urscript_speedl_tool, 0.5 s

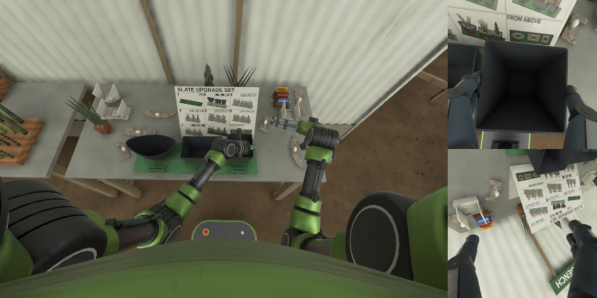R 281 705 466, -44 58 68, -89 -40 -22, 126, tips 0 -81 142, 12 80 143, -12 80 143. L 76 868 425, 3 89 46, 100 -2 -2, 126, tips 0 78 143, 12 -67 147, -12 -70 146. Base. Camera 997, 0 90 43, 100 0 0

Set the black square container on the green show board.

speedl(in_tool([0.000, 0.000, 0.000, 0.00, 0.00, 0.00]), a=5) # right
rq_move(1) # right
set_thumb([0.000, 0.000, 0.000]) # right
set_index([0.000, 0.000, 0.000]) # right
set_middle([0.000, 0.000, 0.000]) # right
speedl(in_tool([0.054, -0.035, -0.078, 0.05, 0.05, 0.13]), a=5) # left
rq_move(0) # left
set_thumb([0.000, 0.028, -0.015]) # left
set_index([0.000, -0.048, -0.016]) # left
set_middle([0.000, -0.031, -0.012]) # left
set_base([0.000, 0.000, 0.000])
